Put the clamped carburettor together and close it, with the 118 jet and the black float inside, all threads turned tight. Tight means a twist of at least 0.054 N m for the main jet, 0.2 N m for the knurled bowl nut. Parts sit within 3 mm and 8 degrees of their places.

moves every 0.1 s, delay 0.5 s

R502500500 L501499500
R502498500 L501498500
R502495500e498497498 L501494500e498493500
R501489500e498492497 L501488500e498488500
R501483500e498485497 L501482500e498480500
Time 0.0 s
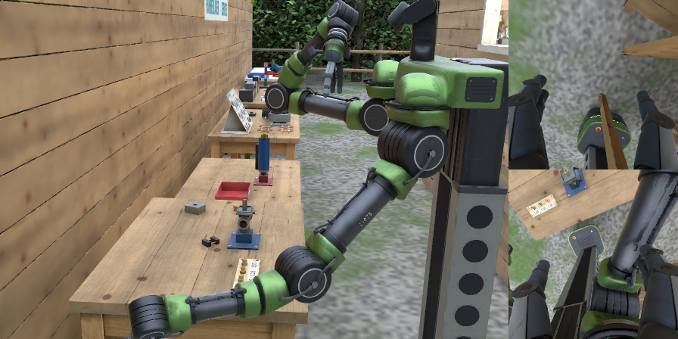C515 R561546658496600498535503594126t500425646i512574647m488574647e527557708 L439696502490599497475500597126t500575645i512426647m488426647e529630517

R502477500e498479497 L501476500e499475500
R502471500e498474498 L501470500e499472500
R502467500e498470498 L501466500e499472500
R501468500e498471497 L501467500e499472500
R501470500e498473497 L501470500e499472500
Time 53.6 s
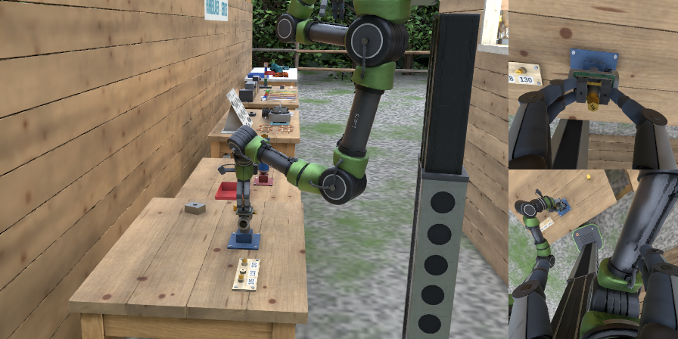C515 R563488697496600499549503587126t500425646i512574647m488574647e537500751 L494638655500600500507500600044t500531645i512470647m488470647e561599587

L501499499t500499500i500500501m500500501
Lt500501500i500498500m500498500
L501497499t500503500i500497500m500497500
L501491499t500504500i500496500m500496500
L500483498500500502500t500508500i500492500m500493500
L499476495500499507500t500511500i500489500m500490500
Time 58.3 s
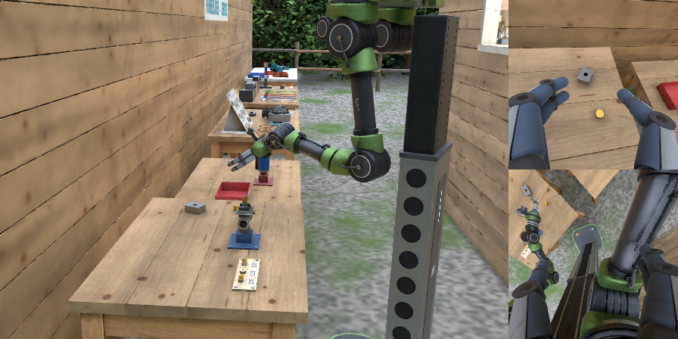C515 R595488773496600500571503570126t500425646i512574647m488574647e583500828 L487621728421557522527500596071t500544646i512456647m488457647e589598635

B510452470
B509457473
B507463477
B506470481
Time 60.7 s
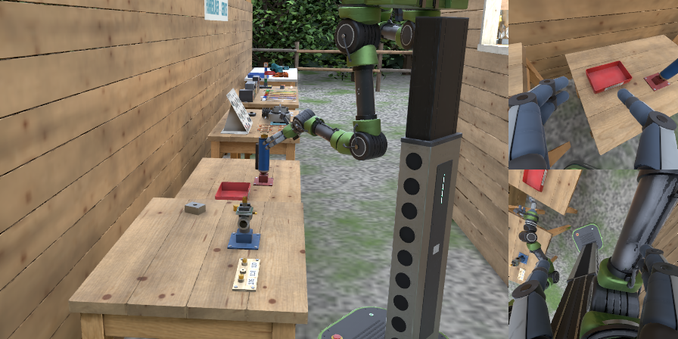C515 R640488828496600501586503551126t500425646i512574647m488574647e645500887 L518621808429557541549500587072t500545646i512456647m488456647e602598702

L444508456500500500500
L446508453500500500500
L449509450
L452510448499500499500
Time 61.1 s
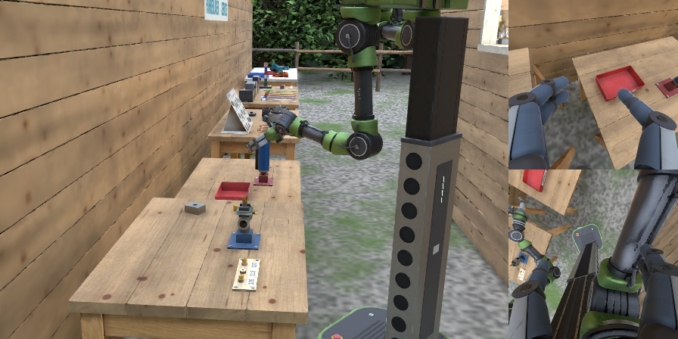C515 R640488828496600501586503551126t500425646i512574647m488574647e645500887 L501623800430558541550500587072t500545646i512456647m488456647e600599709

L455511445
L458512443499500499500
L461513441
L464514440
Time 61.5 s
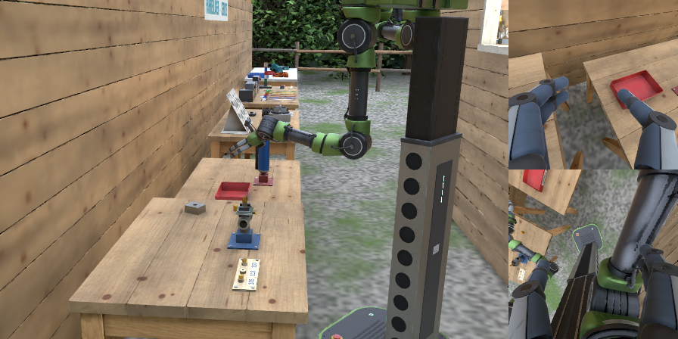C515 R640488828496600501586503551126t500425646i512574647m488574647e645500887 L483626787430558541550499587072t500545646i512456647m488456647e594600715

L468516438499500499500
L471518437
L475520436
L478523436
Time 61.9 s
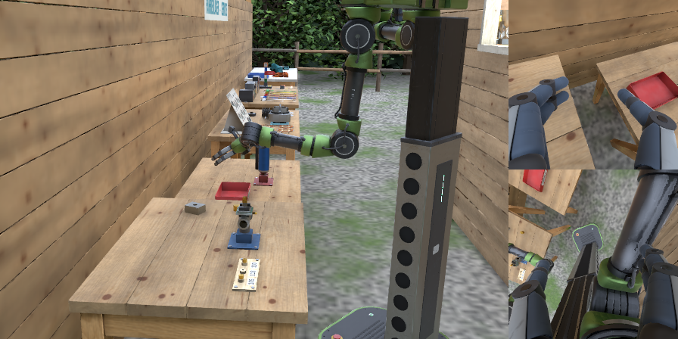C515 R640488828496600501586503551126t500425646i512574647m488574647e645500887 L466630767431559541551500586072t500545646i512456647m488456647e582600718

L483527437499500499500
L487530440
L491532450
L495532461
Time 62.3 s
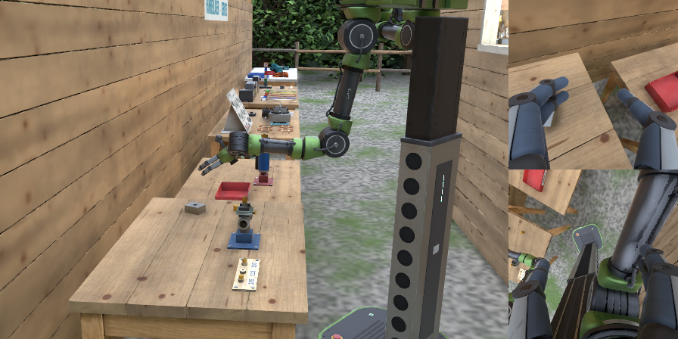C515 R640488828496600501586503551126t500425646i512574647m488574647e645500887 L457635750431560541551500586072t500545646i512456647m488456647e574599717

L498527476
L500520487
L501511494
hold
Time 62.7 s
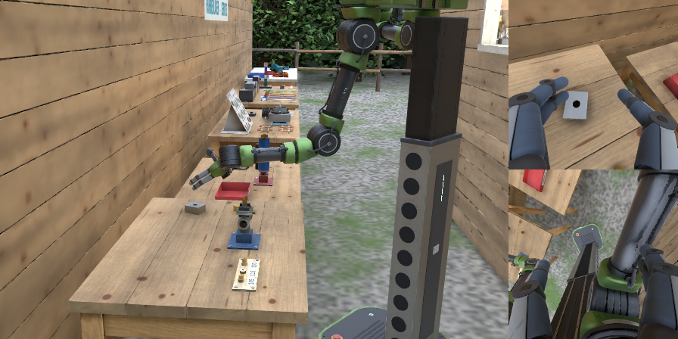C515 R639488827496600501586503551126t500425646i512574647m488574647e645500887 L451644730432561541551500586072t500545646i512456647m488456647e564596712

L501501499
hold
hold
hold
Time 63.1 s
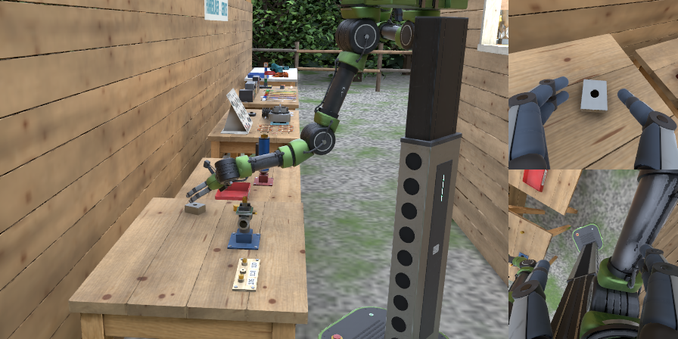C515 R639488827496600501586503551126t500425646i512574647m488574647e645500887 L450653722432561541551500586072t500545646i512456647m488456647e558594708

hold
hold
L501499500
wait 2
L501508504500499499500t500499500m500501500
L499517507t500495500i500503500m500503500
L498522509t500497500
L497520507499499500500t500498500i500502500
L496518505t500494499i500505499m500505499
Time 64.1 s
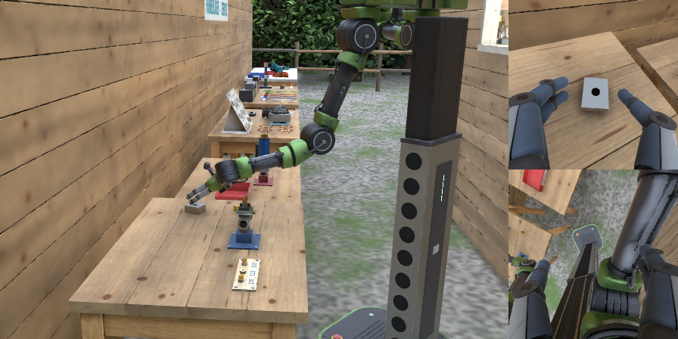C515 R639488827496600501586503551126t500425646i512574647m488574647e645500887 L450654722432561540551500586072t500545646i512456647m488456647e558594708

L496516504t500498500i500501500m500501500
L496513503t500495500i500504500m500504500
L497510502t500502500i500500501m500500501
L499507501t500502500i500499500
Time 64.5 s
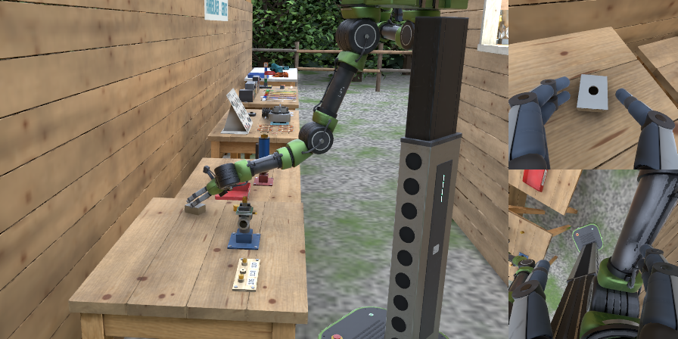C515 R639488827496600501586503551126t500425646i512574647m488574647e645500887 L449659724432562540550500587067t500542646i512459647m488459647e556593708

Li500499500m500499500
hold
hold
hold
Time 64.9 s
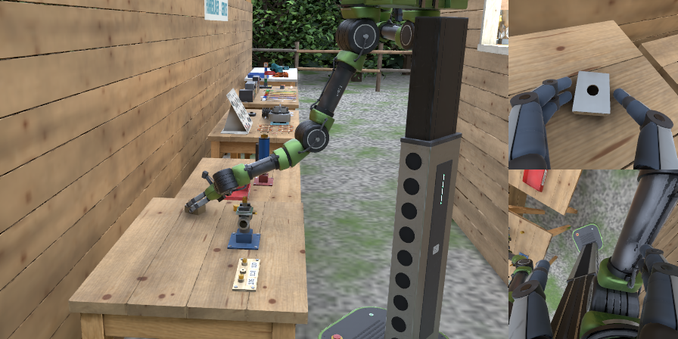C515 R639488827496600501586503551126t500425646i512574647m488574647e645500887 L447664726432562539550500587059t500538645i512462647m488462647e552592707

Lt500495500i500505500m500505500
hold
Lt500495500i500505500m500505500
Lt500495500i500505500m500505500
Lt500495500i500505500m500505500
Lt500495500i500506500m500505500
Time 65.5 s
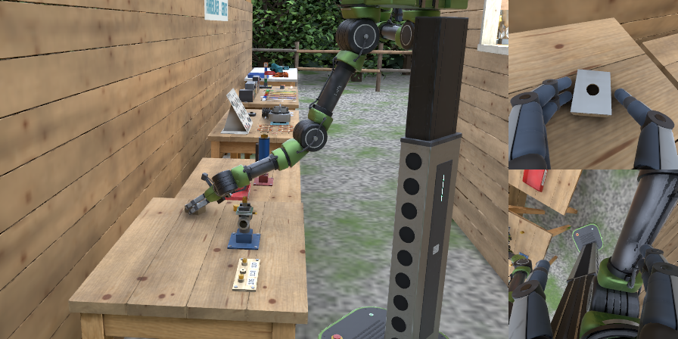C515 R639488827496600501586503551126t500425646i512574647m488574647e645500887 L447665726432562539550500587061t500540645i512461647m488461647e551591707

Lt500495500i500506500m500505500
Lt500499500i500501500m500501500
Lt500496499i500503499m500503499
Lt500493498i500506498m500506498
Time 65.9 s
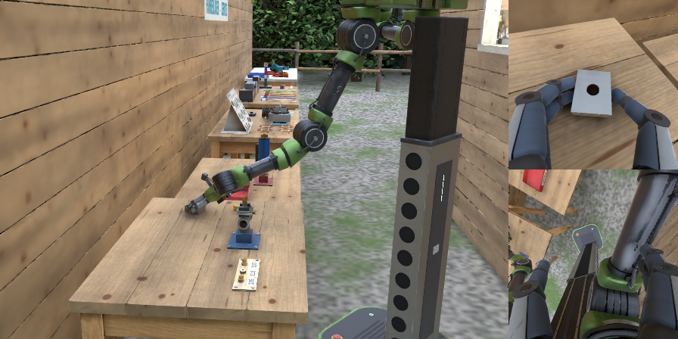C515 R639488827496600501586503551126t500425646i512574647m488574647e645500887 L447665726432562539550500587049t500533645i512467647m488467647e551591707

Lt500491498i500508498m500507498
Lm500507499
L500498500t500491498
L500497500
L500492500501498500500
L501484499500494500500
L504475497500488500500
L507467493500482500500
L511462489500478501500
L514462484500476501500
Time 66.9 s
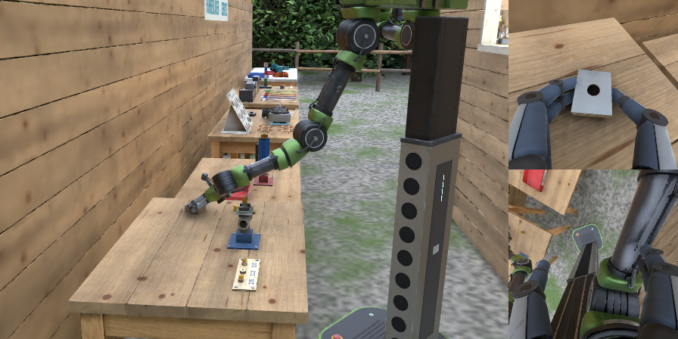C515 R639488827496600501586503551126t500425646i512574647m488574647e645500887 L447665726432562539550500587045t500531645i512469647m488469647e552591708

L517464480500475501500
L519466477501474501500
L520469475501474501500
L520472473500474501500
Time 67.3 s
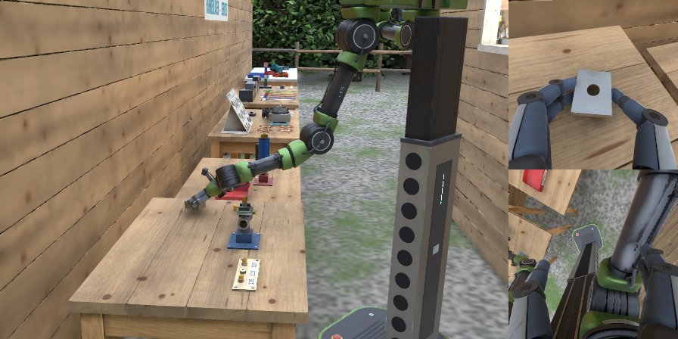C515 R639488827496600501586503551126t500425646i512574647m488574647e645500887 L448658724428563529537500593045t500531645i512469647m488469647e564596711

L521474471500475501500
L521476470500475501500
L522477469500475501500
L522479469500474501500
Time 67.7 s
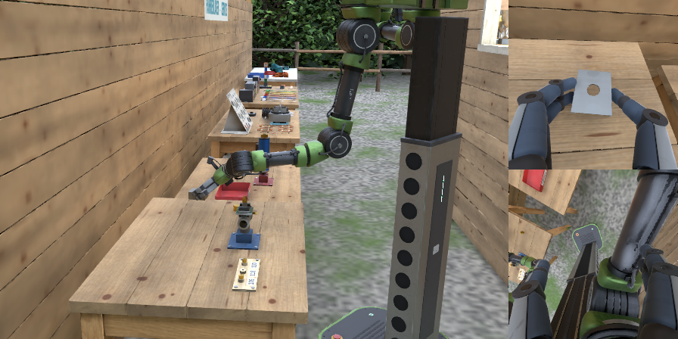C515 R640488828496600501586503551126t500425646i512574647m488574647e645500887 L453646718422562508510500599045t500531645i512469647m488469647e579600715

L522480469500474500500
L522481468500474500500
L522482468500475500500
L522483467500475501500
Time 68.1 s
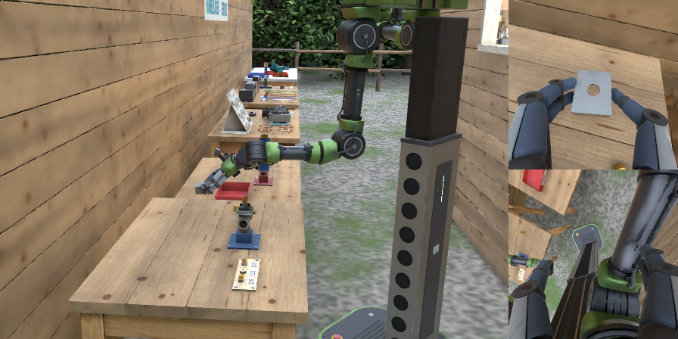C515 R640488828496600501586503551126t500425646i512574647m488574647e645500887 L458639709422562489486500599045t500531645i512469647m488469647e588600717

L523485467499474501500
L522485466499474501500
L523486466499474500500
L523487466500474500500
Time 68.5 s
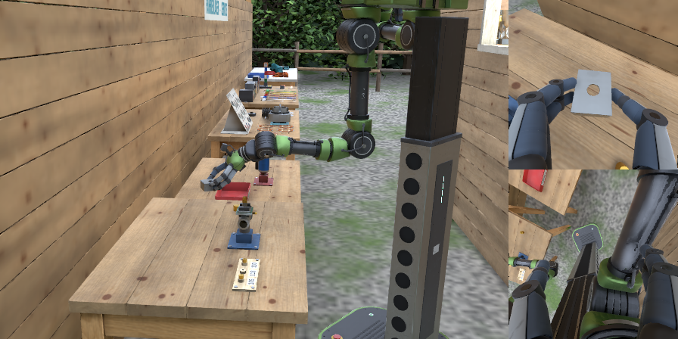C515 R640488828496600501586503551126t500425646i512574647m488574647e645500887 L466632697430562465455500589045t500531645i512469647m488469647e598600719

L523488465500474500500
L523489465500474500500
L523490464500474500500
L522491464500474500500
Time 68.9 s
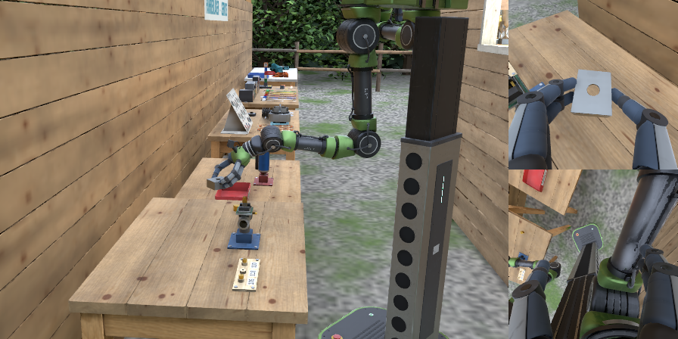C515 R640488828496600501586503551126t500425646i512574647m488574647e645500887 L472628688441562448435500576045t500531645i512469647m488469647e602599719

L523492463500474500500
L523493463499474500500
L522497466499476500500
L519501470499478500500
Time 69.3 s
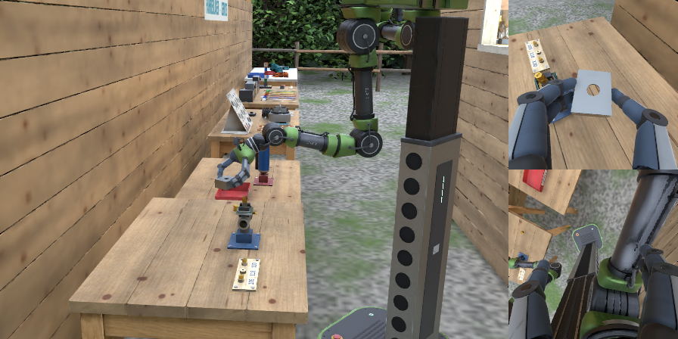C515 R640488828496600501586503551126t500425646i512574647m488574647e645500887 L480624677457562434416501554045t500531645i512469647m488469647e603599720

L514508477500483500500
L509516486500489500500
L505520493
L502520497
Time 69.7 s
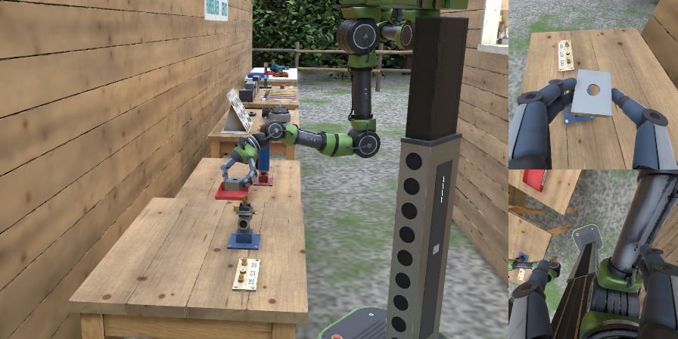C515 R640488828496600501586503551126t500425646i512574647m488574647e645500887 L488621665478562425404500529045t500531645i512469647m488469647e600600719

L501515499
hold
L501504500
hold
